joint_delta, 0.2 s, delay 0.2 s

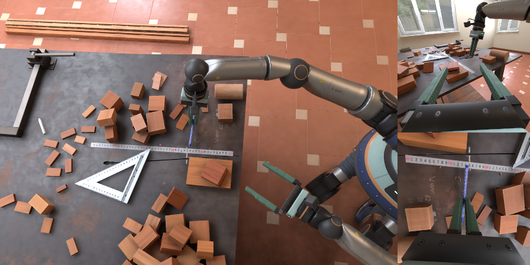R joints -51 128 38 28 -49 91 -75, 498 -592 35, 27 10 -96, 69 -71 12, 6. L joints 99 -5 -97 74 -19 -3 -60, 473 -307 86, 25 -97 -6, -97 -25 0, 80. Torso joints 102. Camera 661 -212 978, -15 -33 -93, -78 62 -10

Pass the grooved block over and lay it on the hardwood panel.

R502474501538498479437498 L499500501499499501499500
